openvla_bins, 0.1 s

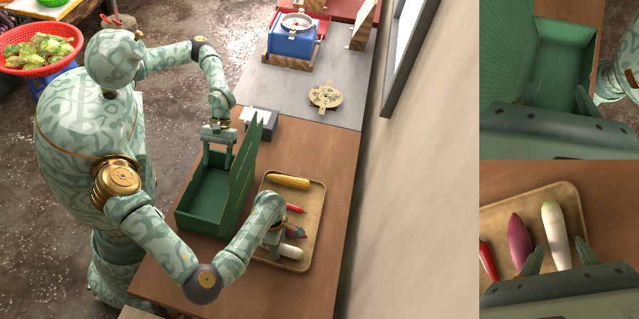R 123 271 1185, 19 69 70, -34 71 -61, 60. L -76 13 1249, -10 96 28, -95 -18 27, 66. Base. Camera 1113, 1 -65 -76

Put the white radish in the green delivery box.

128 130 129 128 128 128 139 128 128 128 128 128 128 152 128 128 128
